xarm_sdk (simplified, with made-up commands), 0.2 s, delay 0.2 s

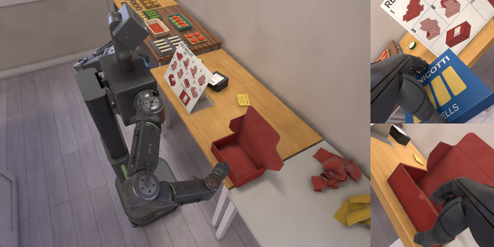R 277 -427 936, 31 19 -93, 81 45 36, 60, tips 12 3 104, 18 76 106, 4 75 105, -10 76 102, -23 75 92. L 249 515 971, 0 0 -100, -98 18 0, 81, tips 13 17 100, 18 -95 101, 4 -94 102, -10 -94 100, -23 -88 86. Base. Camera -102 -787 1884, 31 56 -77, 88 -47 1
right.set_servo_cartesian([277.3, -427.0, 936.4, 158.8, -0.6, 119.4])
right.set_gripper_position(629)
right.move_thumb(12.0, 3.2, 104.1)
right.move_index(18.1, 75.6, 105.6)
right.move_middle(3.7, 75.4, 105.0)
right.move_ring(-10.5, 76.0, 102.1)
right.move_little(-22.8, 75.1, 91.6)
left.set_servo_cartesian([249.4, 514.9, 970.6, -179.8, 0.1, -100.1])
left.set_gripper_position(850)
left.move_thumb(12.6, 16.7, 99.9)
left.move_index(18.0, -95.3, 100.8)
left.move_middle(3.7, -94.4, 102.5)
left.move_ring(-9.9, -94.5, 99.6)
left.move_little(-23.5, -87.7, 85.8)
base.move(0.0, 0.0, 0.0)

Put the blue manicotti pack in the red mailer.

right.set_servo_cartesian([277.0, -426.4, 936.8, 158.8, -0.5, 119.5])
right.set_gripper_position(628)
right.move_thumb(12.2, 2.9, 104.1)
right.move_index(18.9, 75.1, 104.7)
right.move_middle(3.7, 75.2, 105.0)
right.move_ring(-10.3, 76.1, 102.3)
right.move_little(-23.5, 77.3, 90.9)
left.set_servo_cartesian([248.9, 515.5, 970.7, -179.8, 0.0, -100.1])
left.move_thumb(10.7, 5.0, 103.1)
left.move_index(17.0, -79.2, 105.6)
left.move_middle(3.4, -87.4, 103.2)
left.move_ring(-10.0, -89.4, 101.2)
left.move_little(-23.3, -88.1, 84.9)
base.move(0.9, -82.8, 0.0)
